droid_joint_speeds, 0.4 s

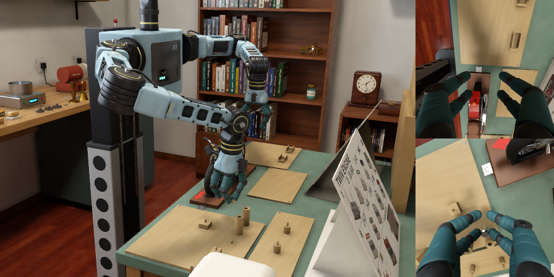R joints 80 55 -102 104 83 -74 -21, 432 -246 878, -6 2 -100, 33 95 0, 6, tips 19 -12 130, 19 10 129, -19 14 130, -19 -14 130. L joints 90 71 -100 131 -97 82 63, 359 226 966, 0 0 -100, 100 5 0, 47, tips 19 31 131, 19 -31 131, -19 -30 131, -19 31 131. Torso joints 743. Base. Camera 803 -1242 1370, -38 88 -29, 91 40 2

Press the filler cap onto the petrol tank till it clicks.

[0.24, -0.20, 0.17, 0.40, 0.21, -0.27, 1.11, 0.94, 0.000, 0.000, 0.000, 0.000, 0.000, 0.000, 0.000, 0.000, 0.000, 0.000, 0.000, 0.000, 0.00, 0.00, 0.00, 0.00, 0.00, 0.00, 0.00, 0.59, 0.000, 0.000, 0.000, 0.000, 0.000, 0.000, 0.000, 0.000, 0.000, 0.000, 0.000, 0.000, 0.002, 0.000, 0.000, 0.000]
